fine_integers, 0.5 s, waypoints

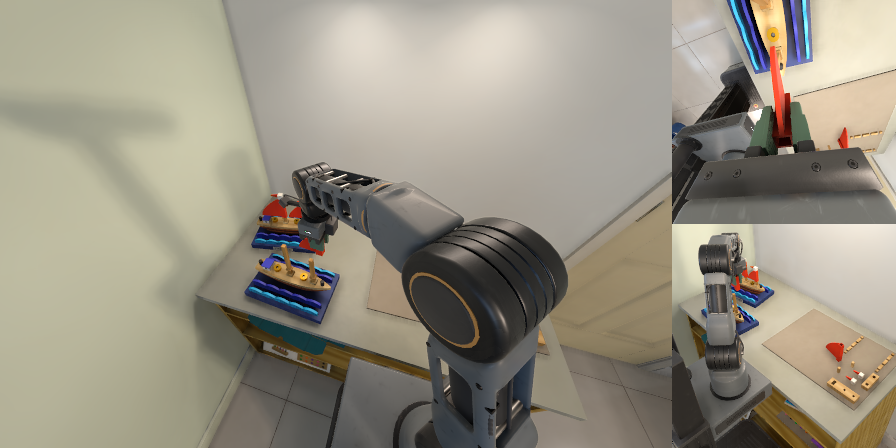R 374 336 1099, 0 -1 -100, 99 -11 0, 19. Base. Camera 18 189 1556, 67 19 -71, 27 -96 0
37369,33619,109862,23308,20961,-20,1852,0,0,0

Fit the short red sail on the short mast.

36855,36576,107699,23051,21311,-1,12,10,1,2
